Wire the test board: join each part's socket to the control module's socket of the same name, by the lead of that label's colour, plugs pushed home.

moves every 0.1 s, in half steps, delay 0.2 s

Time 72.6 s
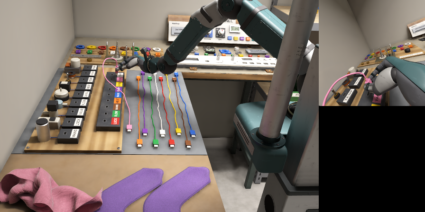C529 R465631558409541498497498600006t516532625i515560626m507545564e561547495

R485502499498498501500
R489502500
R494500500
hold
hold
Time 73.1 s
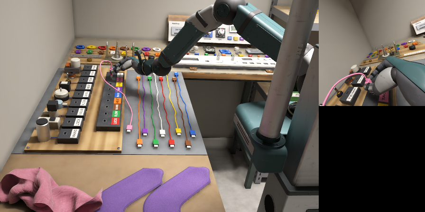C529 R460633558409541496495498600006t515532625i515560626m507545564e558551495

hold
R502502499
R502504499498500501500
R502506499
R500504500
R500504500
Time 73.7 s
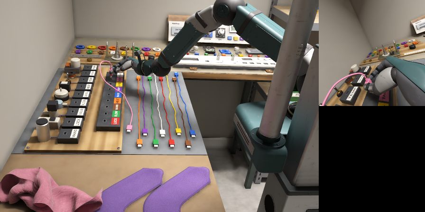C529 R460634557409540496496499600006t515532625i515560626m507545564e558551495

R500504500
hold
R500502500
R499504498
hold
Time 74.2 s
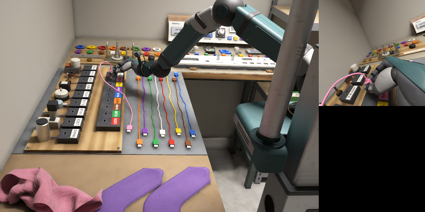C529 R460635557409540496496499600006t515532625i515560626m507545564e558552495

R500502500
hold
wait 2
R501502502t502509497
hold
R502504499
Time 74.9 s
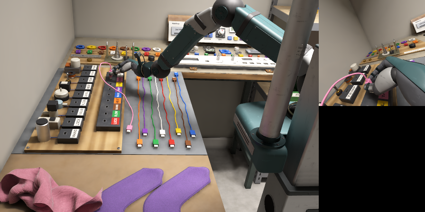C529 R460635557409540496496499600006t515532625i515560626m507545564e557552495

R501504497
R500504500
R501504502
R500506500
R499506498t500511497i501490497
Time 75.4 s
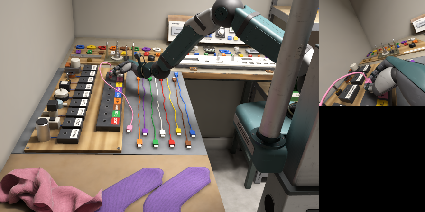C529 R460636557408540496496499600006t516532624i516560626m507545564e557553495

R499506498t500513497i502489497m500500499
R500506500t500514496i502487496
Rt500515495i502486495
Rt500516495i502484495
R500506500t500517494i503483494
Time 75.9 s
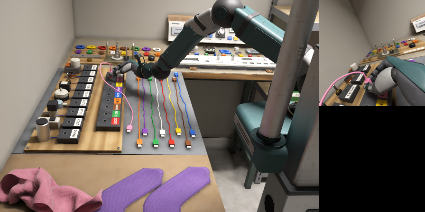C529 R460636557408540496496499600005t517533625i516560626m507545563e557553495

hold
Rt500520493i503481493
R500508500t501524491i504476491
Rt501525490i504475490
R499512498
